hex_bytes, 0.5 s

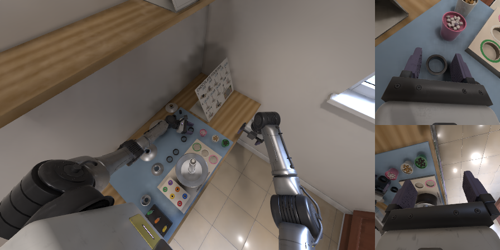R 335 632 266, 0 100 0, 77 0 -64, 94. L 26 828 405, 89 46 -8, -9 0 -100, 58. Base. Camera 1663, 0 88 47, 100 0 0

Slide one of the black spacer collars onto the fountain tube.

8008008008008008000007FB80480080080A7FEFB3800800800
